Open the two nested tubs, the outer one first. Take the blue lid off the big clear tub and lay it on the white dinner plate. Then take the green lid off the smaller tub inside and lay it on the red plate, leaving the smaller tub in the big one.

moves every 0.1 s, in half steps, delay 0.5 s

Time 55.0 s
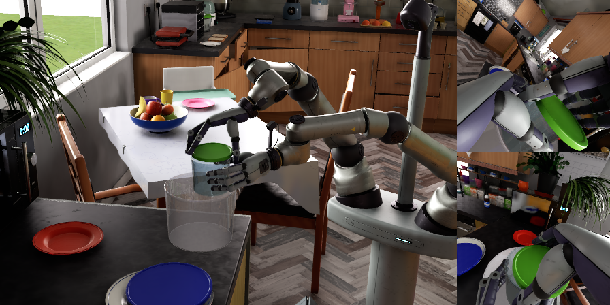C521 R494655654480590461402483509106t517488635i528614638m505622635r482621631 L495664653403519513512498599097t516507637i528392638m505394638r484397634

R500498500t500499500i500501500r500500499
R500492500t500496498i500503498m500502498r500503498
R500484500
R503478500
R503476500
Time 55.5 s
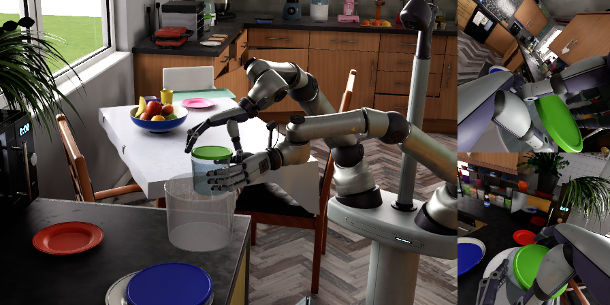C521 R494655654480590461402483509106t517481632i529622633m505623634r482623630 L495664653403519513512498599097t516507637i528392638m506394638r484397634

R503470500
R500466500
R500464500
R501468498
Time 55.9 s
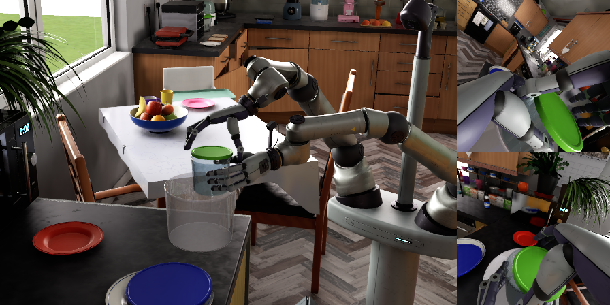C521 R494652654480590461402483509106t517478630i529624632m506625632r481625628 L495664653403519513512498599097t516507637i528392638m506394638r484397634

R503478500 Li499527501r499505500
R500492500 Li499527501r499505500
Li499527501r499505500
Li499527501r499505500
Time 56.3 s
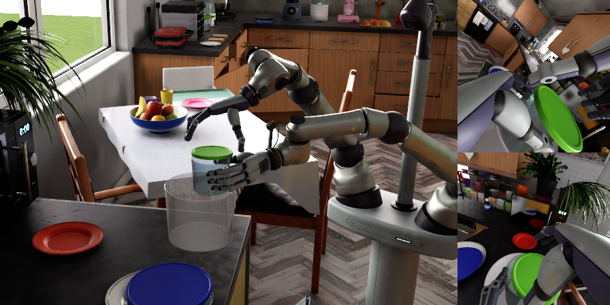C521 R494645654481590461402483509106t517477630i529624631m505625632r481626628 L495664653403519513512498599097t516507637i528392638m505394638r484397634

Rt500501500r500499500 Li499527501r499505500
R497498503499498507500t500506504i499494504m500495504r501494504 Lt503458502i499527501r499505500
R496494507500496516500t500512506i499489506m500489506r501488506 Li499527501r499505500
R497492513501496524500i499488506m500489506r501489505 Li499527501r499505500
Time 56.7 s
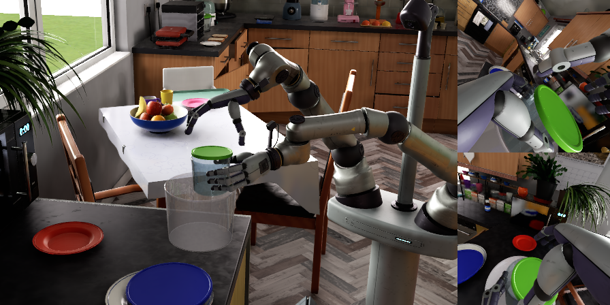C521 R495642654481590461402483509106t517477630i529624631m505625632r481626628 L495664653403519513512498599097t516507637i528392638m505394638r484397634

R497492516501494530500t500512504i499488503m500488503r501489502 Lt502458502i499527501r499505500
R496490520500490534500t500511502i499490501m500489501r501490501 Li499527501r499505500
R496490520500488534500i499489500m500489500r501487500 Li499527501r499505501
R495492522500486534500t500504500i499488500m500489500r501487500 Lt501458502i499527501r499505501
R494494523499482533500t500504500i499488500m500489500r501488500 Li499527501r499505500
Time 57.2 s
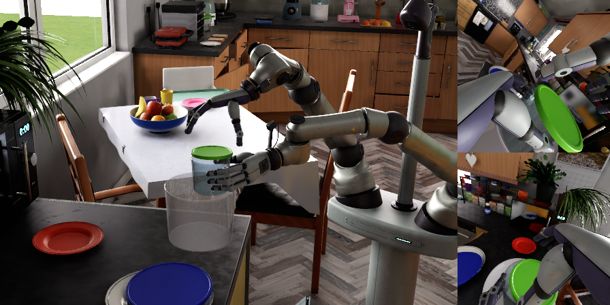C521 R494641655476589461403477508106t517482633i529620635m505621635r482620631 L495664653403519513513498599097t517507637i528392638m505394638r484398634

R492494525497480531500t500508500i499488500m500488500r501488500 Li499527501r499504500
R491494526498480530500t500511500i499488500m500488500r501488500 Li499527501r499504500
R490496528500478528500t500510500i499488500m500488500r501488500 Li499527501r499505500
R488498529501476527500t500510500i499488500m500488500r501488500 Li499527501r499505500
